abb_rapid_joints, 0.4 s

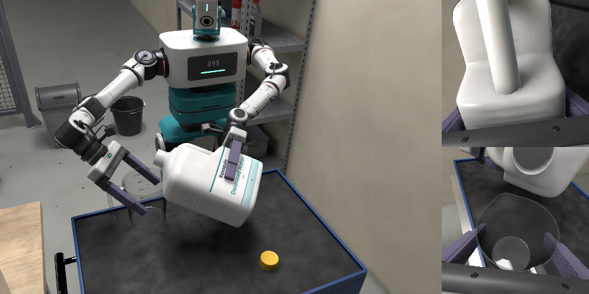R joints 67 52 -33 56 -81 89 -61, 618 -378 95, 38 64 -67, 86 -51 0, 115. L joints 95 -11 -103 48 -151 25 6, 738 -214 163, 81 -53 -23, -36 -14 -92, 117. Torso joints 373. Camera 1402 -528 791, -75 35 -56, 39 92 4
T_ROB_R: MoveAbsJ [66.7,51.8,-33.5,55.8,-81.0,89.3,-61.2], vmax, fine, tool0;
T_ROB_R: g_MoveTo 114.9;
T_ROB_L: MoveAbsJ [94.9,-10.7,-103.4,48.2,-150.6,24.6,6.4], vmax, fine, tool0;
T_ROB_L: g_MoveTo 117.4;
Set_torso [373.1];

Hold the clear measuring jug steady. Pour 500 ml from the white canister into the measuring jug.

T_ROB_R: MoveAbsJ [66.3,52.1,-33.3,56.4,-80.8,89.1,-60.9], vmax, fine, tool0;
T_ROB_R: g_MoveTo 105.3;
T_ROB_L: MoveAbsJ [98.6,-11.5,-107.0,49.1,-149.7,27.6,0.9], vmax, fine, tool0;
T_ROB_L: g_MoveTo 107.3;
